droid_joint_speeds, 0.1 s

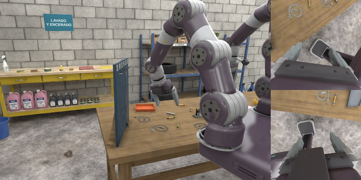R joints 21 3 -9 135 0 51 -20, 303 -281 368, 0 0 -100, 0 -100 0, 94. L joints -5 23 2 115 38 45 93, 416 61 299, -2 -43 -90, -89 -41 21, 94. Torso joints 771. Base. Camera -207 687 608, 79 -55 -27, -57 -82 0

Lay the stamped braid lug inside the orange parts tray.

[-0.01, -0.01, 0.00, 0.01, 0.00, 0.00, 0.01, 0.00, 0.01, -0.01, 0.00, 0.01, 0.01, 0.00, -0.02, 0.00, 0.000, 0.061, -0.270, 0.34]
